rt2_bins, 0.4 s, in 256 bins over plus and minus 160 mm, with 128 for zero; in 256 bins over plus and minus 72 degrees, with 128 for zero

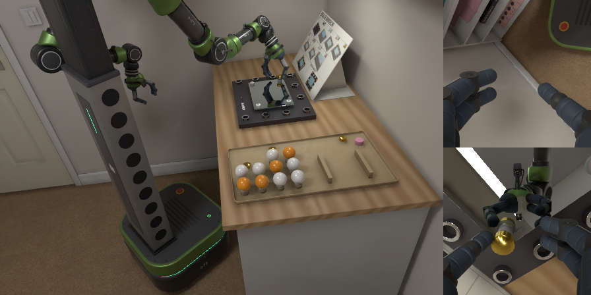R 646 -171 874, 0 0 -100, -31 95 0, 52, tips 0 -36 146, 12 34 146, -12 33 146. L 165 220 842, 39 0 -92, -92 0 -39, 46, tips 0 32 145, 12 -31 147, -12 -30 147. Base. Camera -439 -1171 1594, 46 65 -61, 75 -65 -12

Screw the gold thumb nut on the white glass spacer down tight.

0 134 158 128 128 128 128 152 128 128 128 128 128 128 128 128 128 128 128 128 128 128 128 163 128 128 128 128 128 128 128 128 128 128 128 128
